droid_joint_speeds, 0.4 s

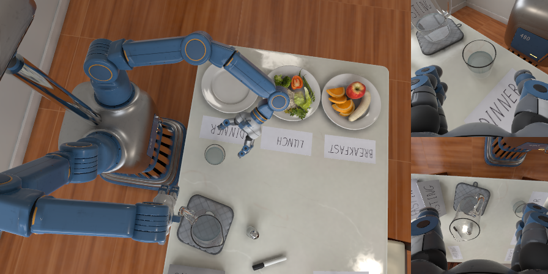R joints -3 -6 -3 108 -21 78 -86, 341 -285 316, 0 0 -100, 0 100 0, 115, tips 0 -72 116, 15 70 117, -15 70 117. L joints 9 70 33 52 -2 94 -25, 515 -2 130, -55 -60 -58, -72 69 -2, 103, tips 0 63 118, 15 -63 119, -15 -63 119. Torso joints 66. Camera 443 -215 1100, -3 21 -98, 99 15 0

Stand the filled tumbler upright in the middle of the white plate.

[0.00, 0.00, 0.00, 0.00, 0.00, 0.00, 0.00, 0.00, 0.000, 0.000, 0.000, 0.000, 0.000, 0.000, 0.000, 0.000, 0.000, 0.00, -0.01, 0.00, 0.02, 0.00, -0.02, 0.00, 0.12, 0.000, -0.001, 0.000, 0.000, 0.003, 0.000, 0.000, 0.003, 0.000, 0.000]
